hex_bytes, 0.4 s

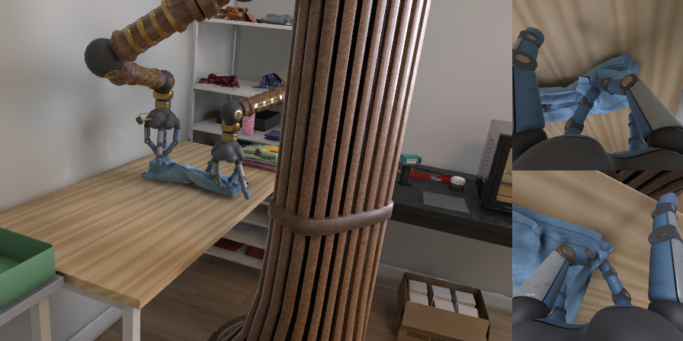R -60 600 1588, 0 100 0, -72 0 -69, 0, tips 0 -10 176, 123 0 175, 0 9 176, -116 0 177. L -324 524 1683, 0 100 0, -99 0 -12, 0, tips 0 11 177, 115 0 177, 0 -7 174, -116 0 177. Base. Camera 1427, 3 32 95, 100 -9 0

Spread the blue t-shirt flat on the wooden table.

7DD7BD80980080282AFFF80080080080080080080080080080080080064773288C7F3801826FFF800800800800800800800800800800800800800800800
